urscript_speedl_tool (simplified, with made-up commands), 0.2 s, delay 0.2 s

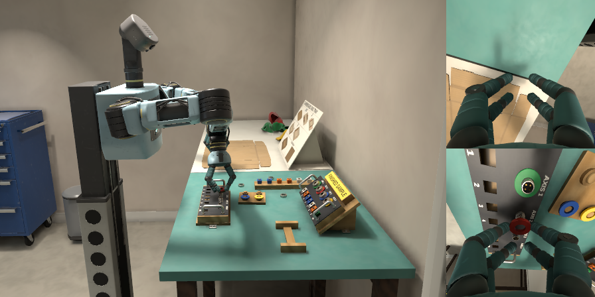R -19 490 1277, 6 94 -34, 99 0 17, 28, tips 19 -23 131, 19 22 131, -19 14 129, -19 -14 129. L -41 450 1647, 0 100 0, -96 0 -28, 24, tips 19 20 131, 19 -20 131, -19 -20 131, -19 19 131. Base. Camera 561, -1 26 97, 100 3 0

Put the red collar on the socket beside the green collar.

right: speedl(in_tool([0.010, 0.000, 0.032, 0.00, 0.00, 0.00]), a=5)
right: rq_move(224)
right: set_thumb([0.000, 0.000, 0.000])
right: set_index([0.000, 0.000, 0.000])
right: set_middle([0.000, 0.000, 0.000])
right: set_ring([0.000, 0.000, 0.000])
left: speedl(in_tool([0.000, 0.000, 0.000, 0.00, 0.00, 0.00]), a=5)
left: rq_move(199)
left: set_thumb([0.000, 0.000, 0.000])
left: set_index([0.000, 0.000, 0.000])
left: set_middle([0.000, 0.000, 0.000])
left: set_ring([0.000, 0.000, 0.000])
set_base([0.000, 0.000, 0.00])
